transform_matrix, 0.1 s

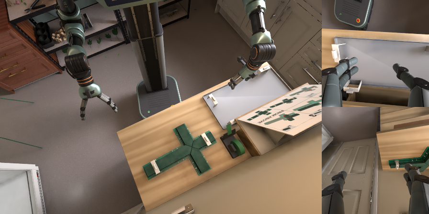R 408 -272 246, 60 1 -80, -12 99 -8, 126, tips 0 -75 146, 12 74 147, -12 74 147. L 334 449 128, 2 -4 -100, -27 96 -4, 79, tips 0 49 146, 12 -48 146, -12 -47 147. Base. Camera 713 12 943, -37 0 -93, 17 98 -7
right matrix: -0.791 -0.118 0.601 0.408 -0.143 0.990 0.006 -0.272 -0.595 -0.081 -0.800 0.246; gripper: 0.126; thumb: 0.000 -0.075 0.146; index: 0.012 0.074 0.147; middle: -0.012 0.074 0.147
left matrix: -0.963 -0.269 0.015 0.334 -0.270 0.962 -0.041 0.449 -0.004 -0.043 -0.999 0.128; gripper: 0.079; thumb: 0.000 0.049 0.146; index: 0.012 -0.048 0.146; middle: -0.012 -0.047 0.147
base: 0.000 0.000 0.000

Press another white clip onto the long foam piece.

right matrix: -0.791 -0.118 0.601 0.408 -0.142 0.990 0.006 -0.272 -0.595 -0.081 -0.800 0.246
left matrix: -0.965 -0.261 -0.013 0.307 -0.261 0.965 -0.037 0.498 0.022 -0.032 -0.999 0.127; gripper: 0.080; index: 0.012 -0.047 0.147; middle: -0.012 -0.048 0.147
